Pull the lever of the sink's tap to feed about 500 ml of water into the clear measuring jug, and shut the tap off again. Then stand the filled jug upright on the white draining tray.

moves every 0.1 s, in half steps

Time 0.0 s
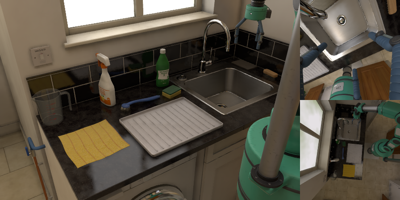C530 R628624604499600501571500570128e621481496

hold
R488500496
R469502488500498503494
R443504479501494506500
R419504471502492507490
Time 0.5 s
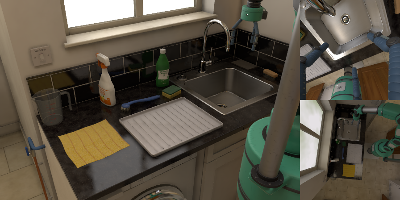C530 R620624601497600501569502572119e619480494

R403506466502490507500
R395506463503490510496
R394508461501490511500
R394506461501490511497
R391506462501490511500
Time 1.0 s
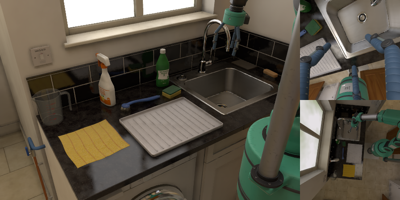C530 R592626591490599503562504578111e612478487

R392506463501490511496
R394506461503490510500
R392506463503490510496
R394506461501490511500
R394508464503490512496
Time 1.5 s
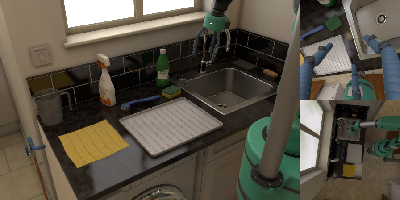C530 R564628581482598504555507583099e605476482

R392506463503492512500
R392506463503492512496
R392506463503490510500
R392508463503490510496
R392506460503490512500
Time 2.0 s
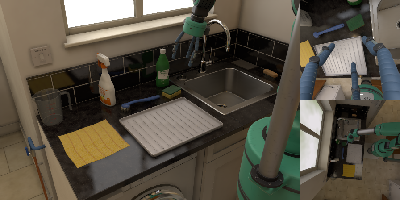C530 R535630572474597505547508588090e597477479

R394506461503490512496
R392506463504490511500
R391506464504490511496
R392506463504490511500
R394506461504490511496
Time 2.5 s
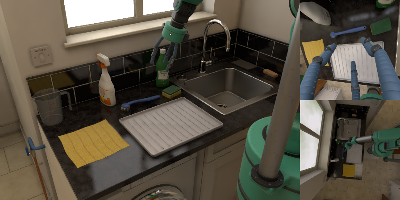C530 R507632562466594506538507592079e588479478

R391508462504492511500
R392506463504492511496
R392504463504490511500
R391504464506490512496
R392508463504490511500
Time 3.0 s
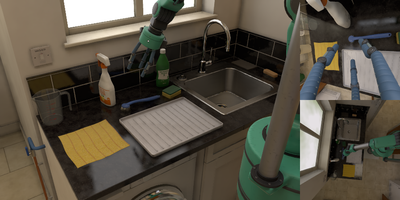C530 R482634553459591508531506595069e577482478

R392506463504490511496
R391504464506492512500
R392506463506492512500
R392506463506490509500
R392506463506490509495
